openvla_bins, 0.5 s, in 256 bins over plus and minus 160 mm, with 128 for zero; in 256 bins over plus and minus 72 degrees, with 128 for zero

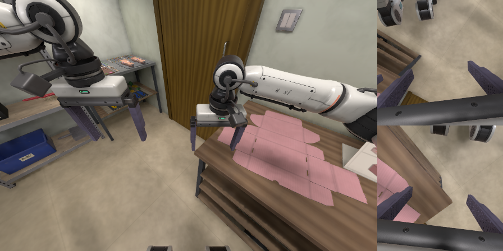R 87 75 450, 0 73 68, -100 0 0, 128. L -200 29 363, 0 73 68, -100 0 1, 128. Base. Head 0 43. Camera 1174, 0 -73 -68

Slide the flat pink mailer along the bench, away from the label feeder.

129 128 128 128 128 128 255 129 128 128 128 128 128 255 128 128 101 128 128
